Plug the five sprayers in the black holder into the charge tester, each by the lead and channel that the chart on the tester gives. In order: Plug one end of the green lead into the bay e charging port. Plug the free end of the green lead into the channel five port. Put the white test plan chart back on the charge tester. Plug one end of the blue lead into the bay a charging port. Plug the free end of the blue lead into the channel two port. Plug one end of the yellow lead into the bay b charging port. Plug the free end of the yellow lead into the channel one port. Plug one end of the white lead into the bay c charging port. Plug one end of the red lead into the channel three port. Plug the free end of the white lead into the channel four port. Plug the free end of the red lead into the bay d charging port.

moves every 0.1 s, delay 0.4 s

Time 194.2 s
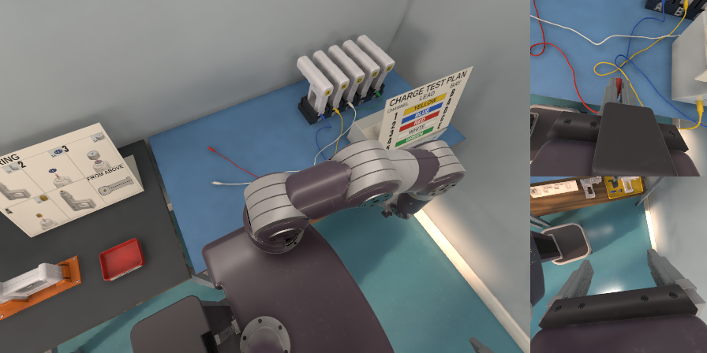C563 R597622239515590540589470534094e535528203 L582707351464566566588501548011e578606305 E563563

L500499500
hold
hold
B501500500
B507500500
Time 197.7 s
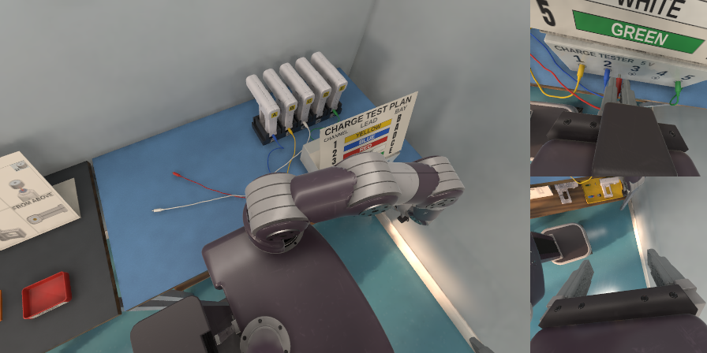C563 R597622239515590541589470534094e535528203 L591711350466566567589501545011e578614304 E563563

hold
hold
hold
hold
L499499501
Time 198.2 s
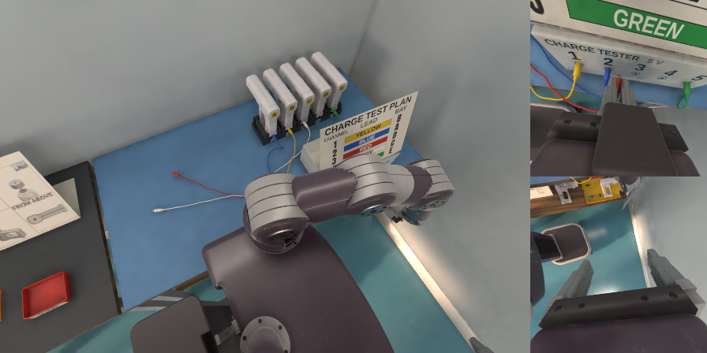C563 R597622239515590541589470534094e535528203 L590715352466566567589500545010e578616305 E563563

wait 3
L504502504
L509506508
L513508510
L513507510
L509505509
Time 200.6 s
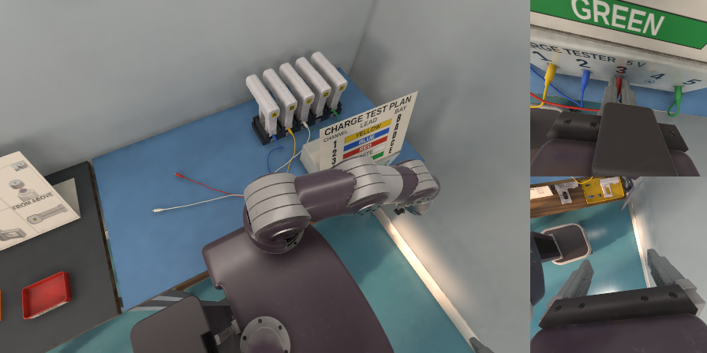C563 R597622239515590541589470534094e534528203 L595719360466567566589500545010e576624310 E563563

hold
hold
hold
L498499503
L498499501
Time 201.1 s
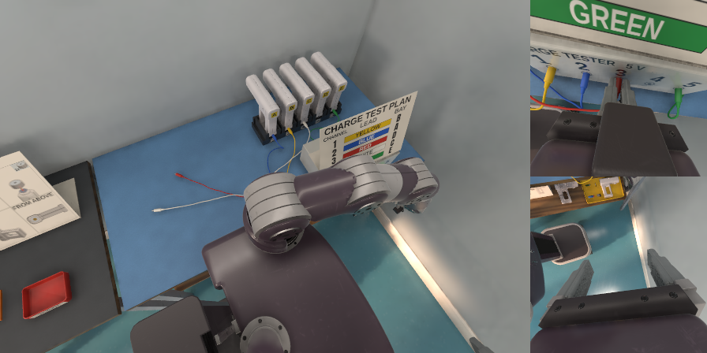C563 R597622239515590541589470534094e534528204 L595719361467567566589500545010e576624311 E563563

L499499500
L499499499
hold
hold
hold
hold
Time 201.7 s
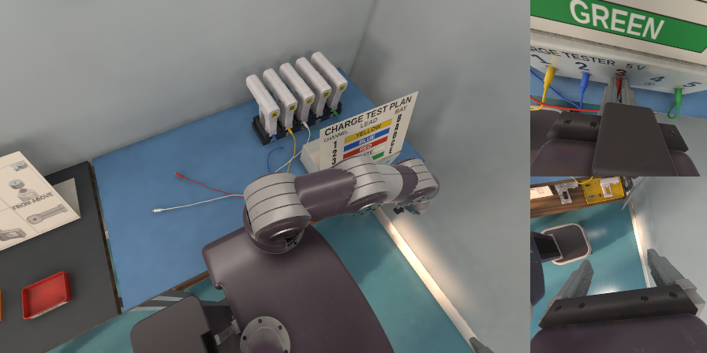C563 R597622239515590541589470534094e535528203 L595719361466567567589500545010e576624310 E563563

L499499499
L499499498
hold
hold
L499499498500500500514
L499499498500500500511
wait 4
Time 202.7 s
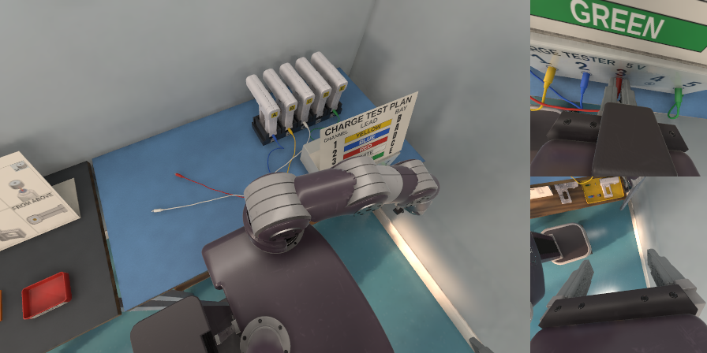C563 R597622239515590540589470534094e534528203 L595719360466566567589500545025e576625309 E563563

hold
hold
L499499501
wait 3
L501491497
L501483492
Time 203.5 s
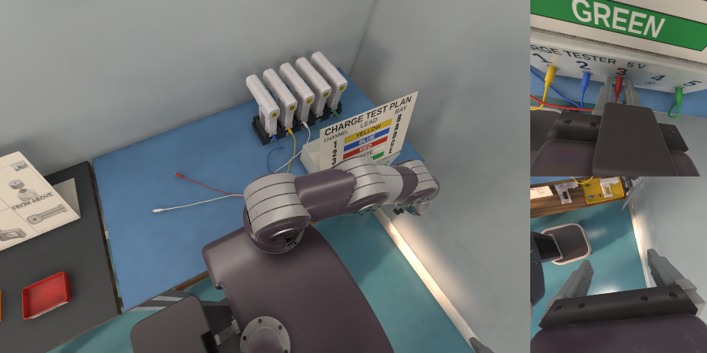C563 R597622239515590541589470534094e535528203 L595719361466566567589500545021e576625310 E563563

L497477484
L490476476
L478478470
L466483467
L456490469
L450495473
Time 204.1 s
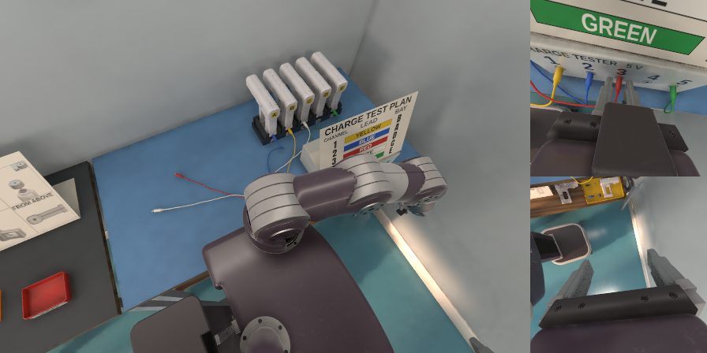C563 R597622239515590540589470534094e535528203 L595712356467566567590499545021e578614306 E563563

L447498476
L447499477500499500500
L446500480500498500500
L444500484499496499500
L442501489498494498500
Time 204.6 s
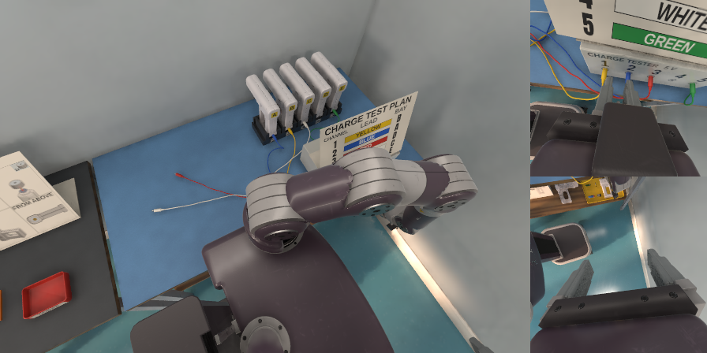C563 R597622239515590541589470534094e535528203 L575707340467567567590499544021e577601297 E563563

L442501495497493498500
L442502502496491497500
L442503506495489496500
L443503508494489496500
L443503508494489496500
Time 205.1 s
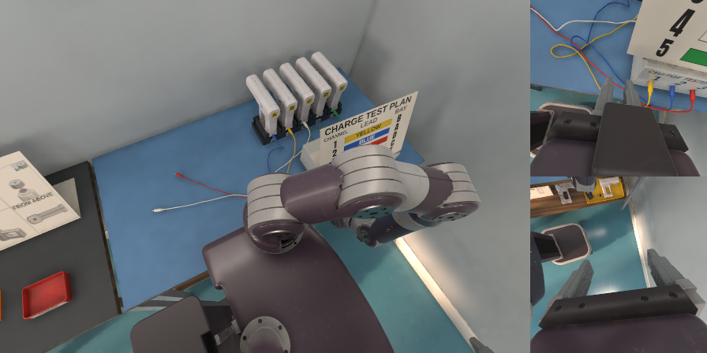C563 R597622239515590541589470534094e535528203 L547707331465569564587498549021e572599295 E563563

L444503508495489495500
L445503507495488495500
L445503507495488495500
L446503507495489495500
L446503507496489496500
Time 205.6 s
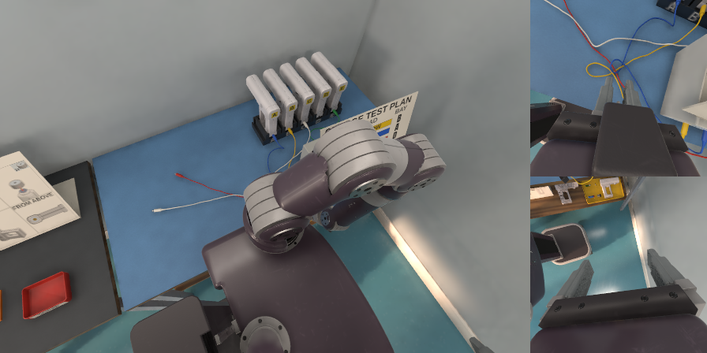C563 R597622239515590541589470534094e535528203 L517709335460577550576498565021e558599316 E563563

L446503507496488496500
R500500499 L446503506497488497500
L445502505498488498504
L444502503498488499500
L443502501498488500500
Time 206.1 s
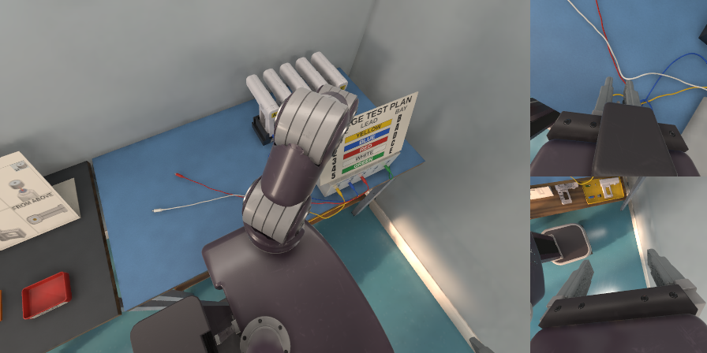C563 R597622239515590541589470534094e535528203 L489711339458584533560498580021e516598344 E563563

L443502499499487501500
L443502498500487502500
L443502496500487503500
L443501494500486504503
L443501493500486505500
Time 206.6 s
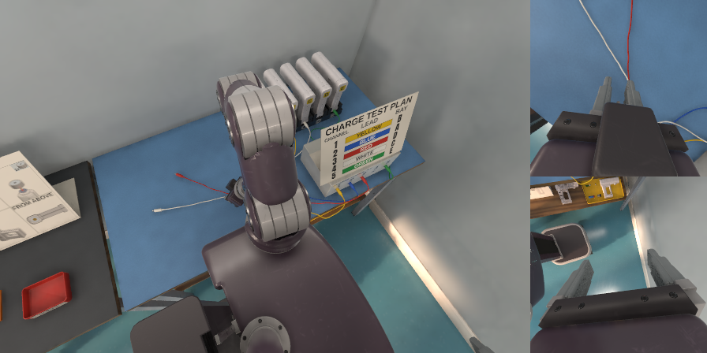C563 R598622239515590541589470534094e536528203 L459713340456587520541500591025e476595342 E563563

L443501493500486505497
L443502493500486504500
L443502494500486504500
L445501494500487504507
L450501494500488504500
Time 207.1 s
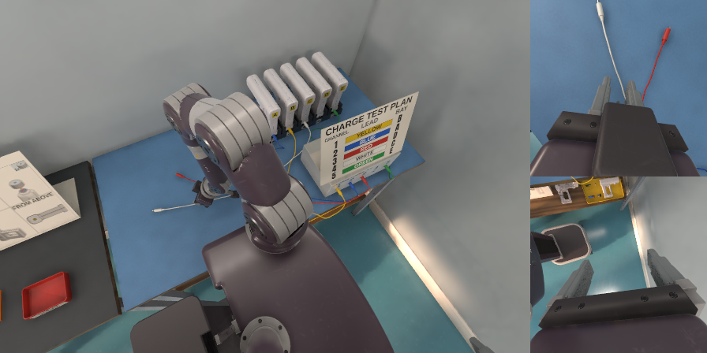C563 R598622239515590541589470534094e536528203 L429715337448585509518501598028e457597333 E563563

L462500495500490503500
L474499497500493503500
L486498500
hold
hold
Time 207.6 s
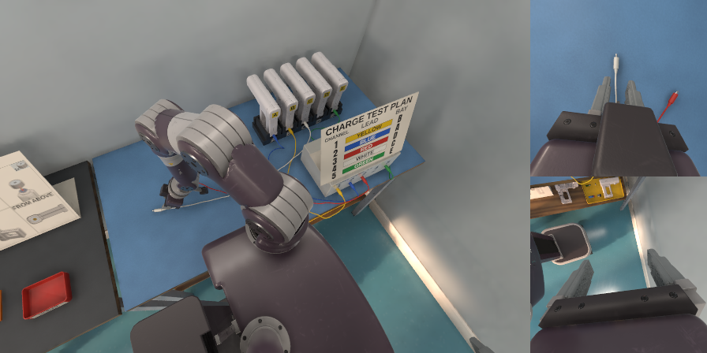C563 R598622239515590541589470534094e536528203 L402716333443582496494500600026e446601328 E563563

hold
hold
hold
hold
hold
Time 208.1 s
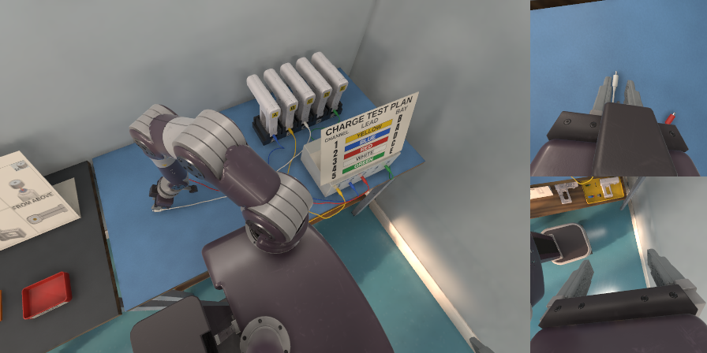C563 R598622239515590540589470534094e536528203 L396716333442581494490500600025e445602328 E563563

L503498499
hold
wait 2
L499504499500499503500
L498508498500499507500
L498512498499498509500
